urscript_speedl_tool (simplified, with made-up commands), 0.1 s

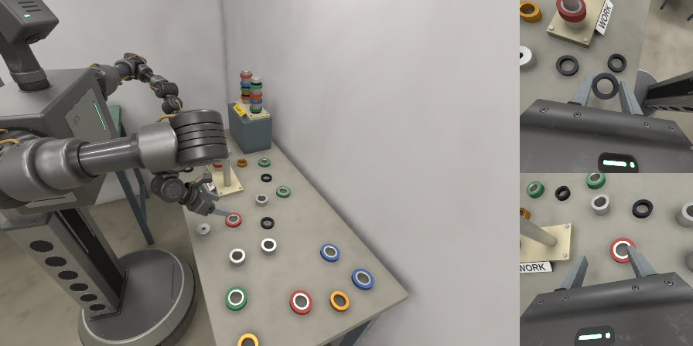R -124 603 582, 61 71 36, 51 0 -86, 71. L -329 604 946, 34 71 -62, -88 0 -48, 46. Base. Camera 667, 1 62 78, 100 -1 0

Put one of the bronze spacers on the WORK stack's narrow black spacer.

right: speedl(in_tool([-0.028, 0.220, -0.016, -0.14, -0.01, 0.13]), a=5)
right: rq_move(89)
left: speedl(in_tool([0.172, -0.064, -0.012, 0.11, 0.00, -0.11]), a=5)
left: rq_move(170)
set_base([0.000, 0.000, 0.00])
